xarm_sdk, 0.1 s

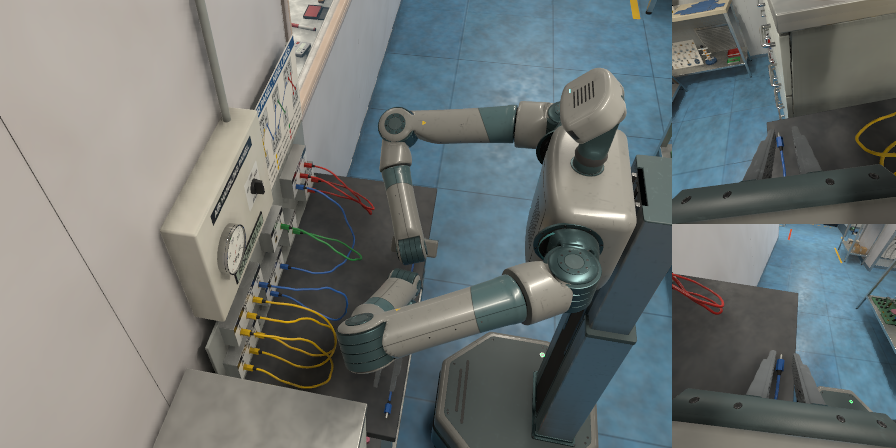R 413 -159 65, 0 -71 -70, -100 0 0, 30. L 426 345 97, 5 70 -71, 100 -5 1, 30. Base. Camera 324 1038 1515, 18 -63 -75, -97 -23 -4
right.set_servo_cartesian([413.2, -159.2, 64.5, 180.0, -45.4, -89.7])
right.set_gripper_position(196)
left.set_servo_cartesian([425.9, 344.7, 97.2, 179.0, -44.7, 87.5])
left.set_gripper_position(196)
base.move(0.0, 0.0, 0.0)

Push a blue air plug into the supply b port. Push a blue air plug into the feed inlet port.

right.set_servo_cartesian([413.5, -159.3, 64.5, 179.9, -45.2, -89.6])
left.set_servo_cartesian([409.1, 360.8, 64.9, 179.7, -45.0, 90.4])
base.move(-0.1, 0.1, 0.0)
